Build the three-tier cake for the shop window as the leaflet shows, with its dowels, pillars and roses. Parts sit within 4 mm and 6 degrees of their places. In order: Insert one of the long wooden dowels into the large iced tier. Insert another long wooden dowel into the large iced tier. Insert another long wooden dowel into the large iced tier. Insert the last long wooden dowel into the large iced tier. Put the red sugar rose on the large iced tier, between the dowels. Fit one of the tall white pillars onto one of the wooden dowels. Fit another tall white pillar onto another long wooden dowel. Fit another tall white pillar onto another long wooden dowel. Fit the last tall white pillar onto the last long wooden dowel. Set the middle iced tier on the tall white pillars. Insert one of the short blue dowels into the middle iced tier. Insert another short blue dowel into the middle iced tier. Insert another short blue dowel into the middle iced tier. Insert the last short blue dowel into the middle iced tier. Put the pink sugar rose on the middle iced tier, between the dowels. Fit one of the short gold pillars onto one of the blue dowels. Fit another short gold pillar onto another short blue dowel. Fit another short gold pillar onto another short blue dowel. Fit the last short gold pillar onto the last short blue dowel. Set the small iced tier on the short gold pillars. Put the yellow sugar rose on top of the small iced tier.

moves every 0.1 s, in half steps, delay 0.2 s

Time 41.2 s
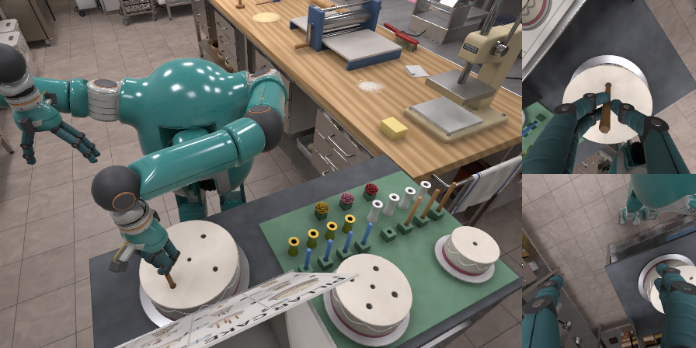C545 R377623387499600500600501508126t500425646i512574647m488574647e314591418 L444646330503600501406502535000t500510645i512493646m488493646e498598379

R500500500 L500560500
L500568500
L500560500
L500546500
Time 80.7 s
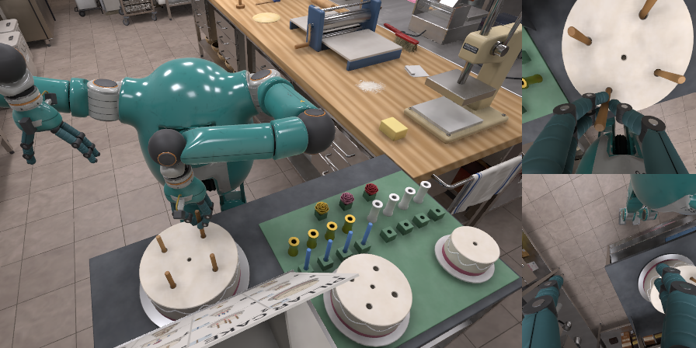C545 R377623388499600500600501508126t500425646i512574647m488574647e314591418 L457654363506600501400506502000t500507646i512491647m488491647e525603381

L500542500
L500530500
L500518500
L500508500
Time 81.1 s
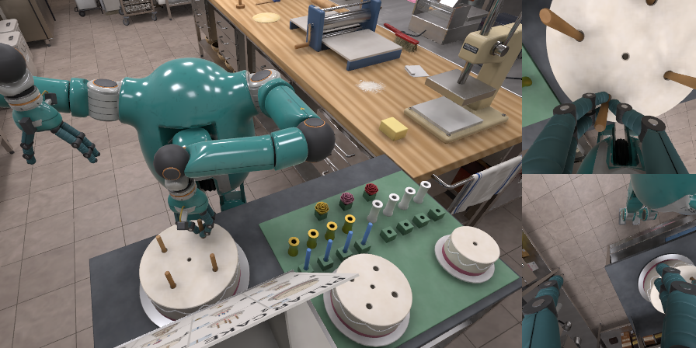C545 R377623388499600500600501508126t500425646i512574647m488574647e314591418 L457663363506600502400506502000t500507646i512492647m488491647e525608381

hold
hold
Lt500497499i500501499m500501499
Lt500505500i500494500m500495500
Lt500518500i500482500m500483500
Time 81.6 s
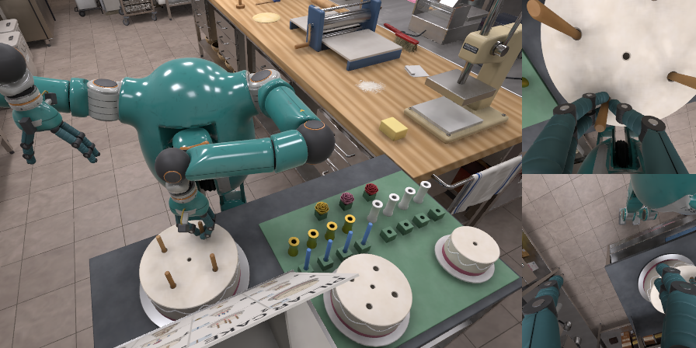C545 R377623388499600500600501508126t500425646i512574647m488574647e314591418 L457665363506600502400506502000t500507646i512492647m488491647e525609380

Lt500523500i500476500m500480500
Lt500523500i500479500m500479500
hold
hold
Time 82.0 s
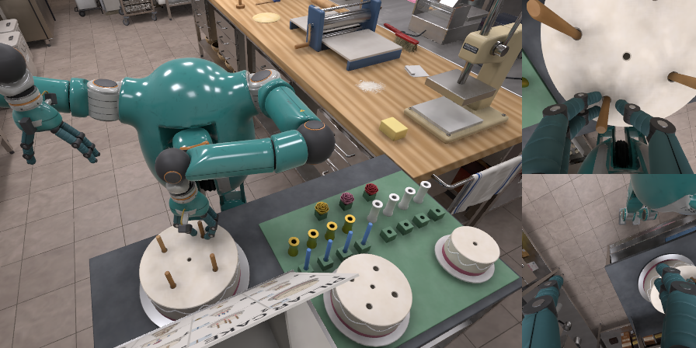C545 R377623387499600500600501508126t500425646i512574647m488574647e314591418 L457665363506600502400506502034t500526646i512474647m488475647e525609380

hold
hold
hold
hold
L500498500
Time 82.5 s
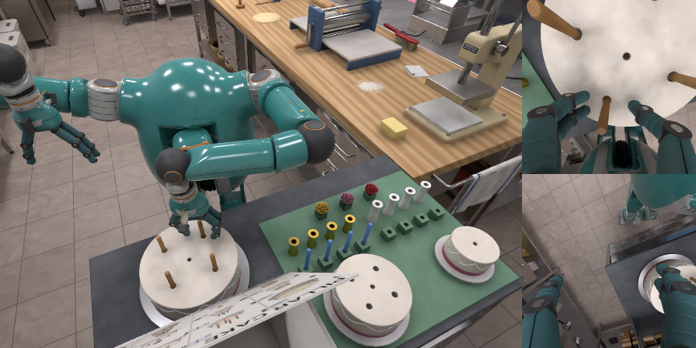C545 R377623388499600500600501508126t500425646i512574647m488574647e314591418 L457665363506600502400506502054t500536646i512465647m488465647e525609380

L500496500
L500488500
L500478500
L500462500
L501450498
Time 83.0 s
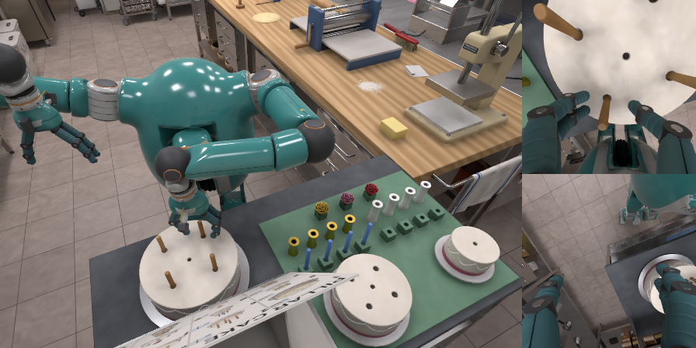C545 R377623388499600500600501508126t500425646i512574647m488574647e314591418 L457662363506600502400506502054t500536646i512465647m488465647e525608381

L507438498
L517438500
L540452501e533470520
L566472502
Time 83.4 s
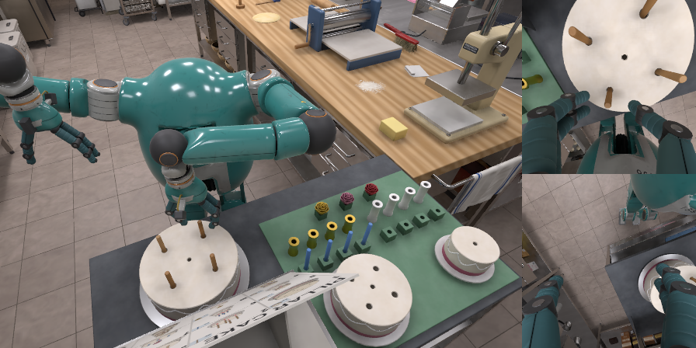C545 R377623388499600500600501508126t500425646i512574647m488574647e314591418 L458650363506600502400506502054t500536646i512465647m488465647e526601382

L588490505500498500500
L603502506
L608510511499500502500
L604512515
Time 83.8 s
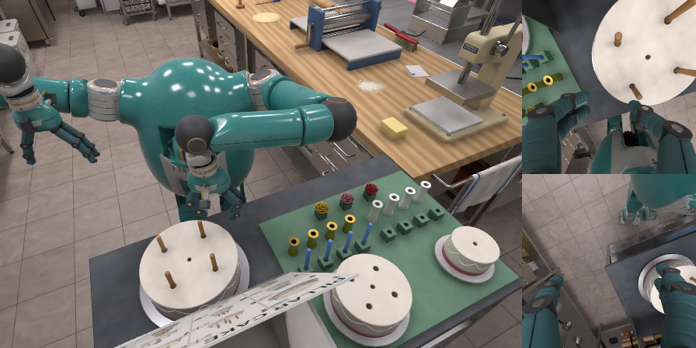C545 R377623387499600500600500508126t500425646i512574647m488574647e314591418 L477646364505600502400505502054t500536646i512465647m488465647e542600390

L605514518
L603514522
L604516526500500500500
L600516529e563498590
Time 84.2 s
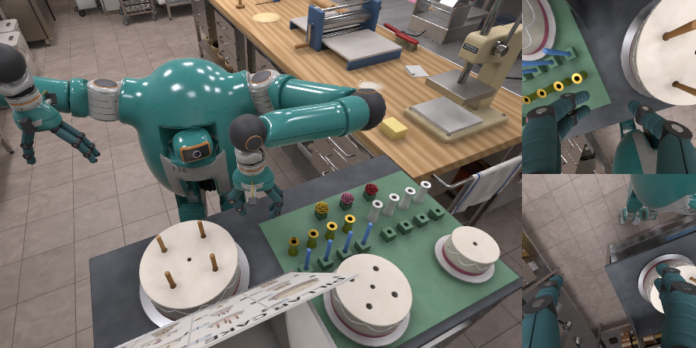C545 R377623387500600500600500508126t500425646i512574647m488574647e314591418 L500649368504600501400504502054t500536646i512465647m488465647e560603405

L600516531502500501500
L598518535501500503500
L599520539
L597518543
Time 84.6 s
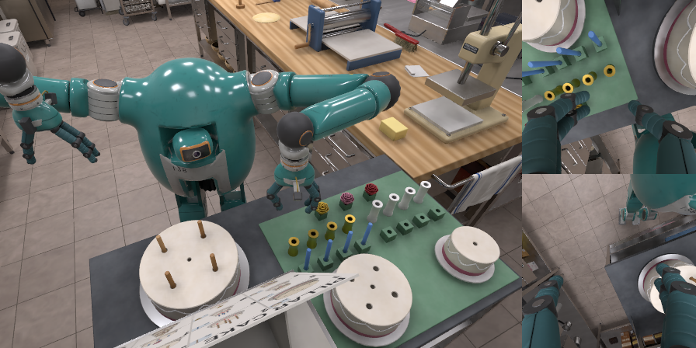C545 R377623388500600500600500508126t500425646i512574647m488574647e314591418 L522653375503600501400503502054t500536646i512465647m488465647e573603426

L594518546500500500500
L590520549
L591520553499500502500
L590520555
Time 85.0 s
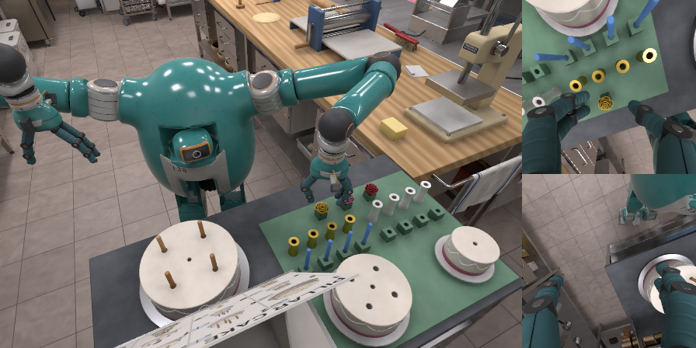C545 R377623388500600500600500508126t500425646i512574647m488574647e314591418 L543658385502600501400502502054t500536646i512465647m488465647e578600450

L587522558
L585524562
L583524563500500500500e479482575
L580526564
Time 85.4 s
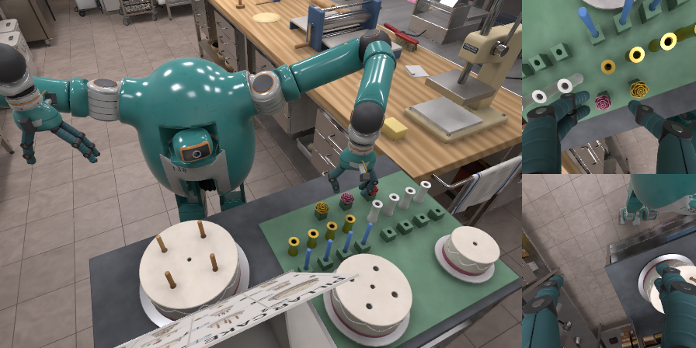C545 R377623388499600500600500508126t500425646i512574647m488574647e314591418 L562663397501600500400501502054t500536646i512465647m488465647e575593470

L574532564499500502500
L563536557
L545536539
L524532520
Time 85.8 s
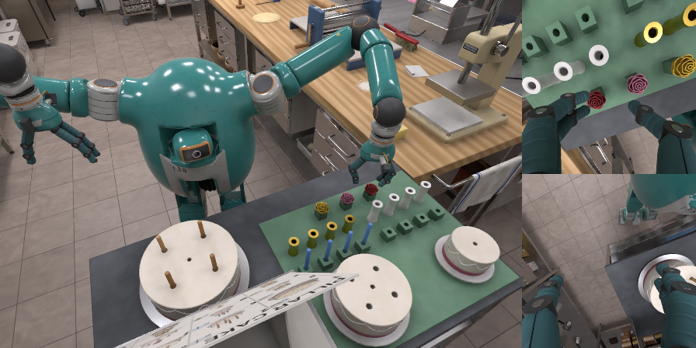C545 R377623388499600500600501508126t500425646i512574647m488574647e314591418 L578669411500600499400500502054t500536646i512465647m488465647e570590482

L508520507
hold
hold
L500500500
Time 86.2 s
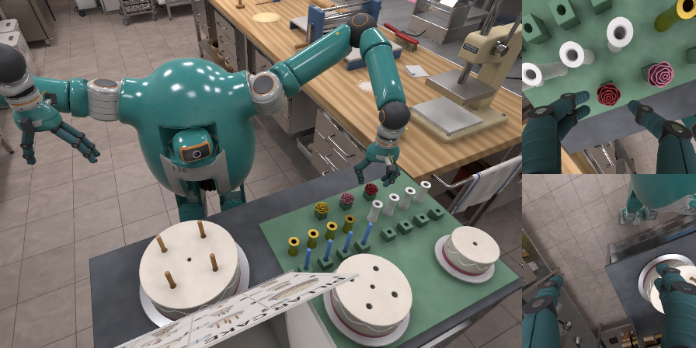C545 R377623387499600500600501508126t500425646i512574647m488574647e314591418 L581674414500600499400500502054t500536646i512465647m488465647e570590483

L501502498t500495500i500504500m500505500
L501518498502502501500i500505500
L501532496t500494500i500505500m500506500
L503538497t500494500i500505500m500506500
L501534498t500494500i500506500m500506500
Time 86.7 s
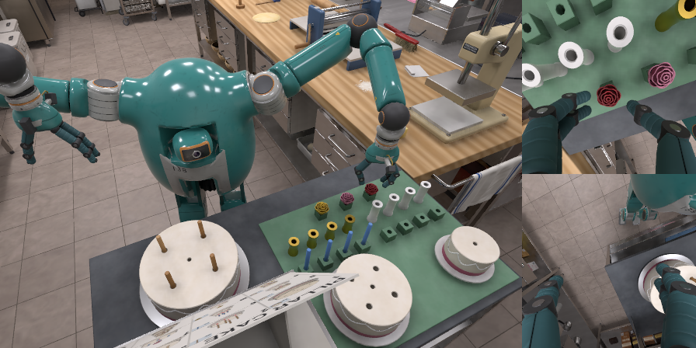C545 R377623388499600500600501508126t500425646i512574647m488574647e314591418 L581676413500600500400500502048t500533646i512467647m488468647e570590482

L500520500t500494500i500506500m500506500
Lt500494500i500506500m500506500
L500500500t500499500i500506500m500501500
Lt500497499i500501499m500502499
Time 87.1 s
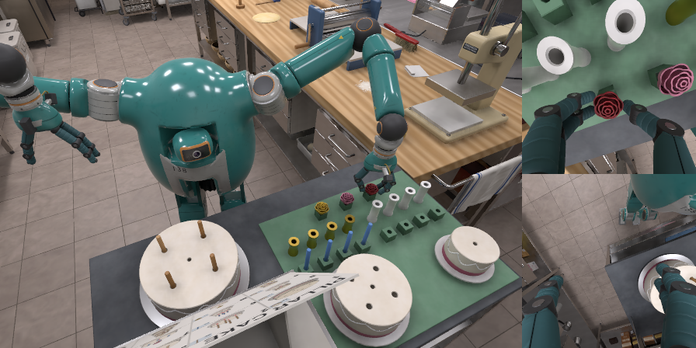C545 R377623388499600500600501508126t500425646i512574647m488574647e314591418 L582682413500600500400500502034t500526646i512475647m488475647e572591479

Lt500493498i500504499m500505499
Lt500489497i500506498m500508498
Lt500488496i500508497m500509497
hold
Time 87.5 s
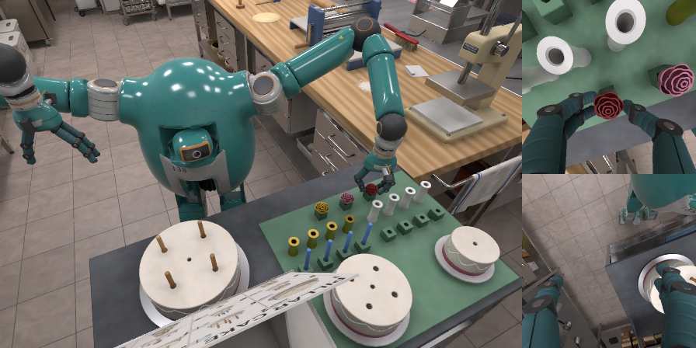C545 R377623388499600500600501508126t500425646i512574647m488574647e314591418 L582682413500600500400500503032t500525646i512476647m488476647e572591479

Li500508498
Lm500509498
L500496500
L500482500
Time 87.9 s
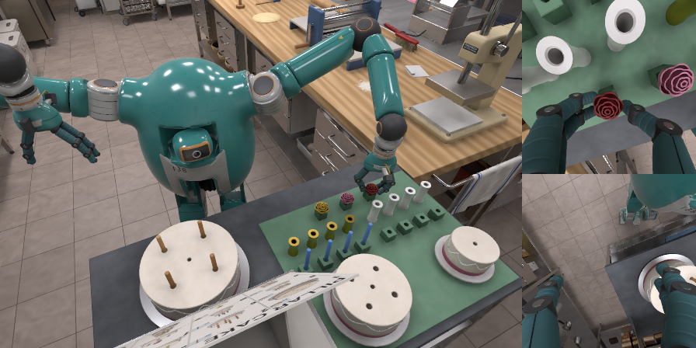C545 R377623388499600500600501508126t500425646i512574647m488574647e314591418 L582682413500600500400500503031t500524645i512476646m488477647e572591479

L500464500
L499452497
L492444493e497502514
L474440479500498500500
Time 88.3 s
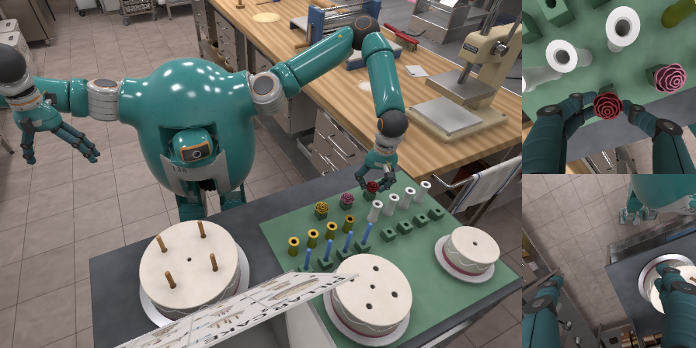C545 R377623388499600500600501508126t500425646i512574647m488574647e314591418 L582677413500600500400500503031t500524645i512476646m488476647e570590481

L455440463500496500500
L436452451503496499500
L426464443502496501500
L419472438500496500500
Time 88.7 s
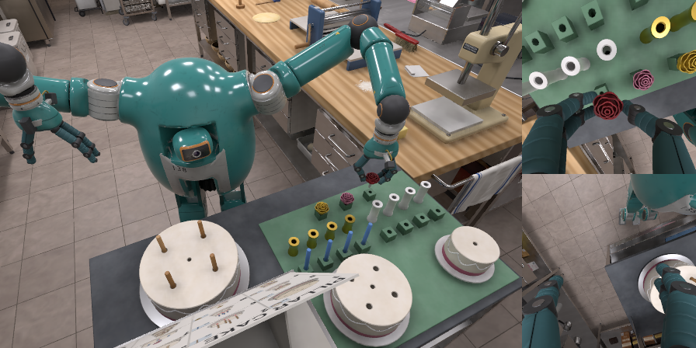C545 R377623388499600500600501508126t500425646i512574647m488574647e314590418 L574664407500600500400500501031t500524645i512476646m488476647e572591479

L415478438500494500500
L414482440499494502500
L413482442499494502500
L411482443500494500500
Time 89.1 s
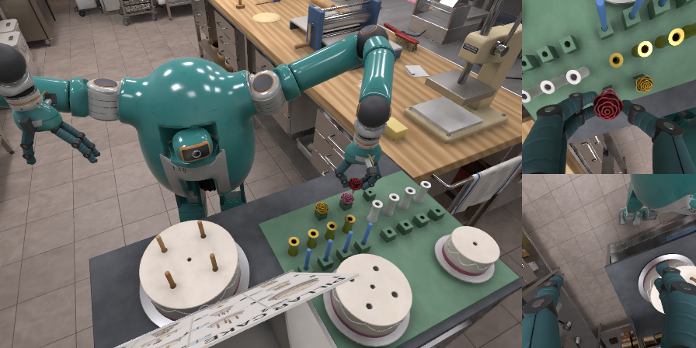C545 R377623388499600500600501508126t500425646i512574647m488574647e314590418 L559658396501600501400501498031t500524645i512476646m488476647e576594468

L411484443500494500500
L410486445497494501500e491520398
L409486447497494501500
L408486450500494500500
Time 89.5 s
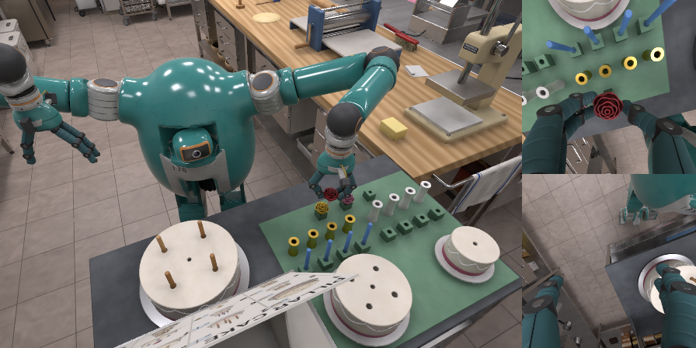C545 R377623388499600500600501508126t500425646i512574647m488574647e314590418 L539655383500600501400501493031t500524645i512476646m488476647e578600446

L407486452500494500500
L404486453499494502500
L403488453499494502500
L405490458500494500500e438496413
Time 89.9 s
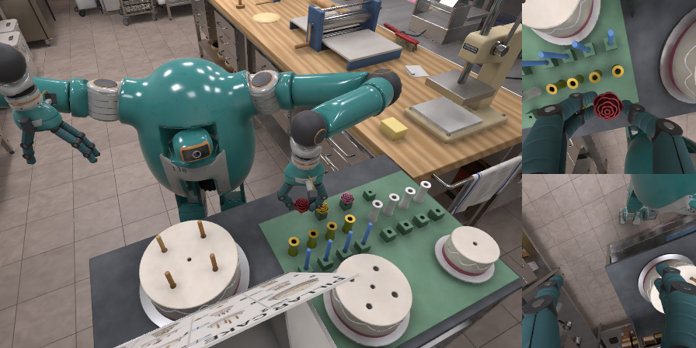C545 R377623388499600500600501508126t500425646i512574647m488574647e314591418 L516651370500600500401501488031t500524645i512476646m488476647e569604417

L402490459500494500500
L401488461497494501500
L401490463497494501500
L401490463500494500500
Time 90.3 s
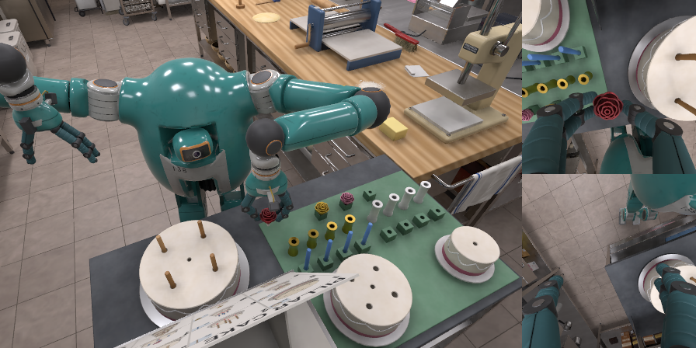C545 R377623388499600500600501508126t500425646i512574647m488574647e314591418 L494648361500600501401501484031t500524645i512476646m488476647e554604398

L400494465500496500500
L400500469497496501500
L400506471497496501500
L409522475499496502500
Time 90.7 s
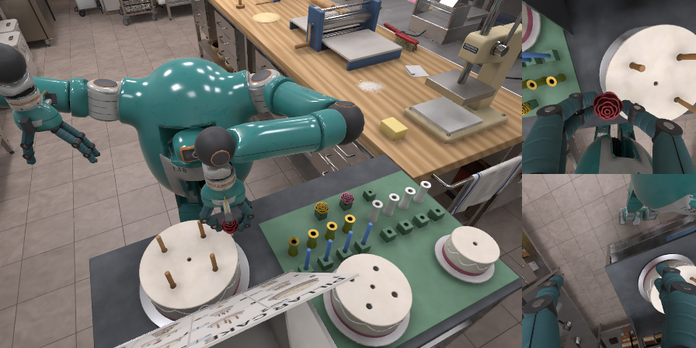C545 R377623387499600500600501508126t500425646i512574647m488574647e314591418 L475647354501600501402501480031t500524645i512476646m488476647e539603388

L424536480
L451542487
L475536492497498501500
L490522498
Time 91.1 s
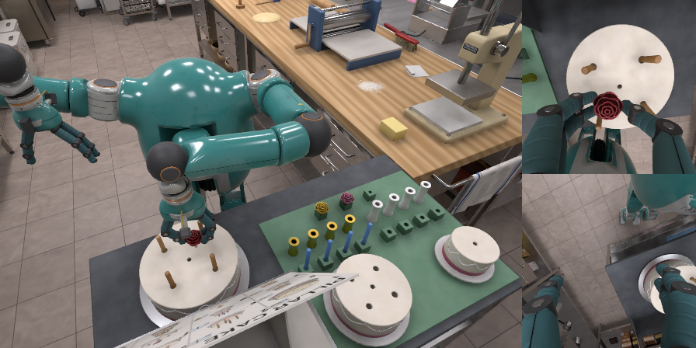C545 R377623388499600500600501508126t500425646i512574647m488574647e314591418 L455651348500600501403501477031t500524645i512476646m488476647e521605380

L496506500500500500500
hold
hold
L500502494502500501500
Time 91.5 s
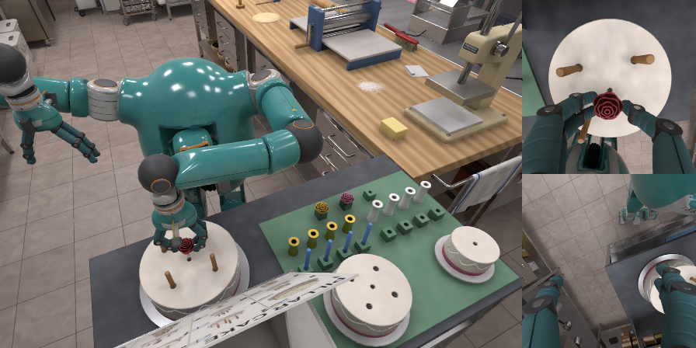C545 R377623388499600500600501508126t500425646i512574647m488574647e314591418 L451656347500600501403501477031t500524645i512476646m488476647e518607379

L497506490504500500500
L498512493504500500500
L499516497
L500516500
